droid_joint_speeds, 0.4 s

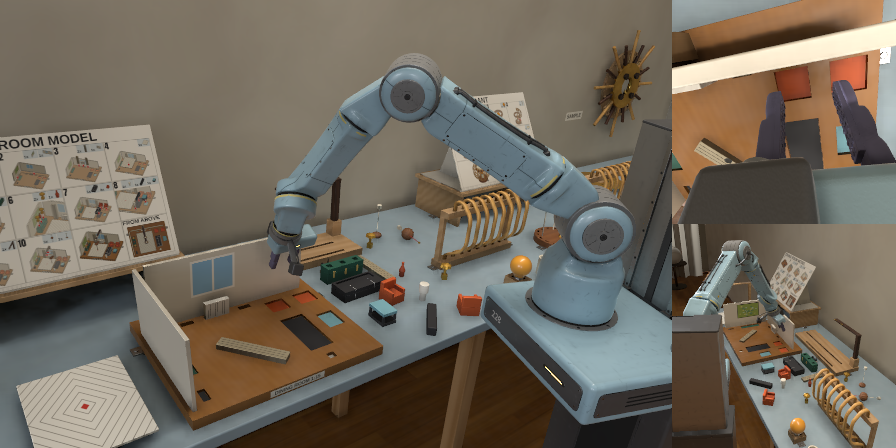R joints 24 54 -10 94 -30 20 60, 563 -352 106, 13 -37 -92, -94 -33 0, 37. Torso joints 587. Base. Camera 794 753 702, -29 -87 -40, -96 29 7

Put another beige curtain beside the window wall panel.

[0.54, -0.21, 0.13, 0.51, -0.01, -0.35, -0.29, 0.49, 0.000, 0.000, 0.000, 0.000]
